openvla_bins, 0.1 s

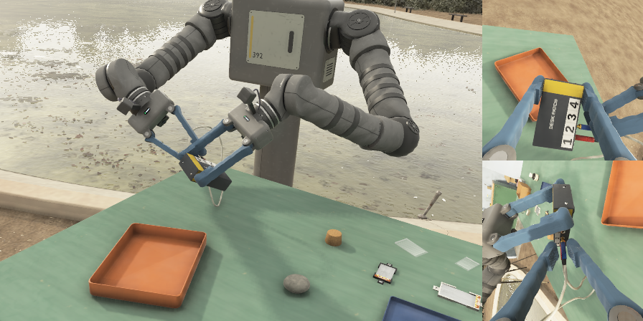R -100 -10 923, 71 69 -14, -68 73 8, 15. L -92 13 851, -80 60 -10, -52 -58 63, 59. Camera 533, 6 -92 -39

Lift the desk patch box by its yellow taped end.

128 127 129 129 129 131 31 128 128 128 128 128 128 101
